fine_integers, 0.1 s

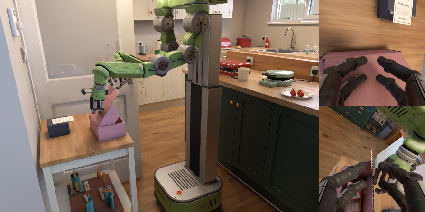R 503 41 1075, 37 79 -48, 78 2 63, 22, tips 18 -19 147, 18 19 147, -18 19 147, -18 -19 147. L 641 71 954, 15 -38 -91, 0 -92 38, 16, tips 19 16 147, 18 -16 146, -18 -16 147, -18 16 146. Base. Camera 836 1347 1394, -39 -86 -33, -91 42 -3
50348,4099,107523,-14616,-21109,-14995,2194,1824,-1898,14683,1842,1896,14673,-1842,1926,14656,-1842,-1894,14675,64069,7074,95406,27425,362,2147,1639,1868,1642,14695,1842,-1597,14638,-1842,-1635,14663,-1842,1551,14640,0,0,0

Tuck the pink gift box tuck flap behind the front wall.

51753,4844,105667,-14560,-21134,-14952,1599,1824,-1448,14683,1842,1495,14673,-1842,1526,14656,-1842,-1494,14675,64059,7067,95376,27428,366,2132,1669,1823,1635,14654,1842,-1614,14602,-1842,-1655,14710,-1842,1554,14610,1,2,2
